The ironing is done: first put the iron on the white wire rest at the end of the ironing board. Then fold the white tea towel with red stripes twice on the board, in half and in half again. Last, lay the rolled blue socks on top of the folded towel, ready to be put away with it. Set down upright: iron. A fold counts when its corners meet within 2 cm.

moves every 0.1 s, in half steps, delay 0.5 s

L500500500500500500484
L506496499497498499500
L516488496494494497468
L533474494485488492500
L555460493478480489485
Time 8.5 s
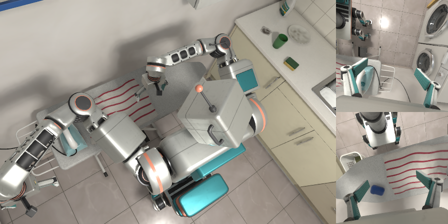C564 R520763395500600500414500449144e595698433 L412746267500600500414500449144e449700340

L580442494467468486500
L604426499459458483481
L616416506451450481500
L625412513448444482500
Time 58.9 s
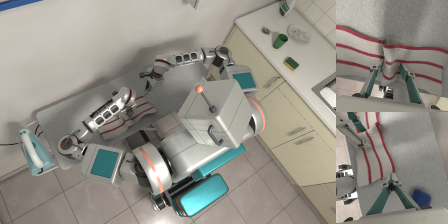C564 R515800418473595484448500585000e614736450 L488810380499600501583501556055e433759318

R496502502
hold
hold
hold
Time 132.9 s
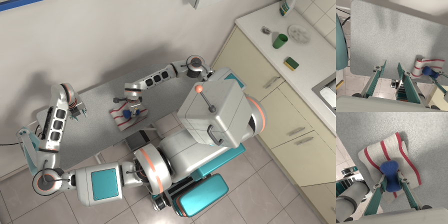C564 R497807387500600500461500592038e573730423 L432778363507600505583491555041e426733278

R501458502
R504436507e510468506
R512418518500502500500
R529418541500504500500
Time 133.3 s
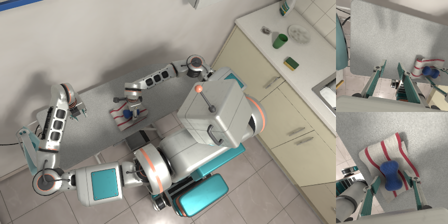C564 R497805387500600500460500592082e573729423 L432778363507600505583491555041e426733278

R546430566500504500503
R559450586500506500500
R567466596
R566476599499506498500
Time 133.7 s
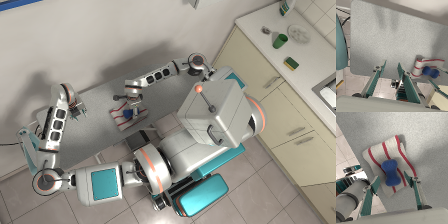C564 R497797388500600500460500592082e574724423 L432778363507600505583491555041e426734278

R562482592
R551486575501504497500
R538490555
R523494531
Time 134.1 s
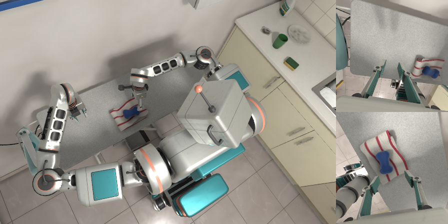C564 R505787400499600500463500593085e584718432 L432778363507600505583491555041e426734278

hold
hold
R501500502500502500500
hold
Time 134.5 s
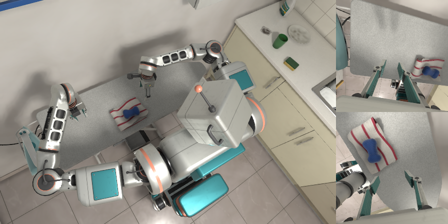C564 R514785413500600500465500594085e594715439 L432778363507600505583491555041e426734278

hold
hold
hold
hold
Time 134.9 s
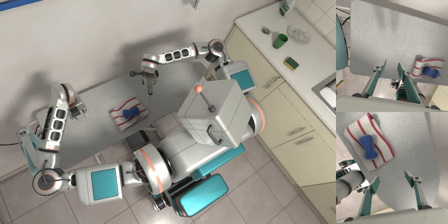C564 R515784415500600500465500594085e596715439 L432778363507600505583491555041e426734278

hold
hold
hold
hold
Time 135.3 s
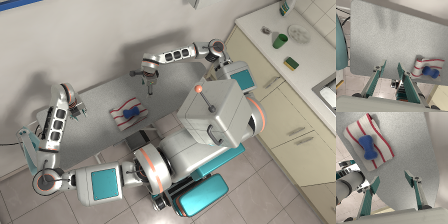C564 R515784415500600500465500594085e596715439 L432778363507600505583491555041e426734278

hold
hold
hold
hold
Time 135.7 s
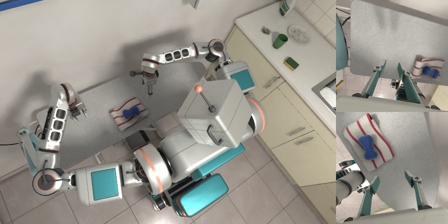C564 R515784415500600500465500594085e596715439 L432778363507600505583491555041e426734278

hold
hold
hold
hold
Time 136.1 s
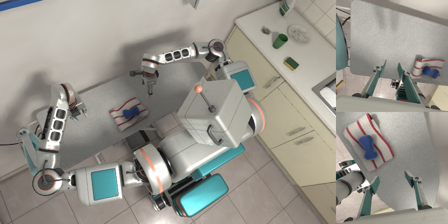C564 R515784415500600500465500594085e596715439 L432778363507600505583491555041e426734278

hold
hold
hold
hold
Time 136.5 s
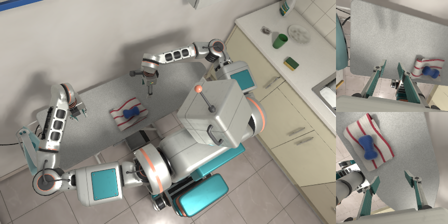C564 R515784415500600500465500594085e596715439 L432778363507600505583491555041e426734278

done
